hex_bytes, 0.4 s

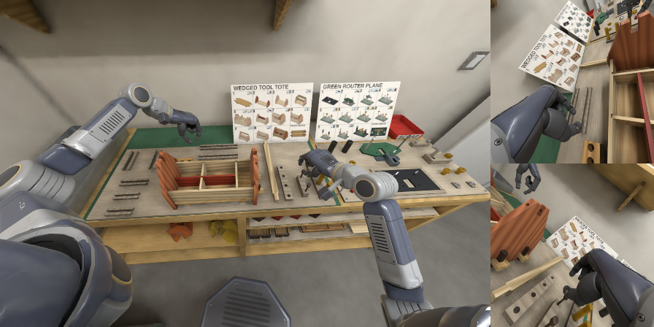R 213 464 384, -16 90 41, -39 -44 81, 11, tips 15 29 124, 15 66 125, 7 43 74, -10 40 66, -21 39 59. L -206 430 508, 5 100 -2, -77 2 -64, 8, tips 15 -29 124, 16 -61 125, 6 -43 74, -10 -40 66, -21 -39 59. Base. Head 9 49. Camera 622, 0 75 66, 100 0 0

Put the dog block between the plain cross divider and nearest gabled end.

800800800800800800E21800800800800800800800800800800800800800800800652A2597580B846B70EB38017E07FA8057FE7FA80180780D8017F37FD7FC803811800800800800800
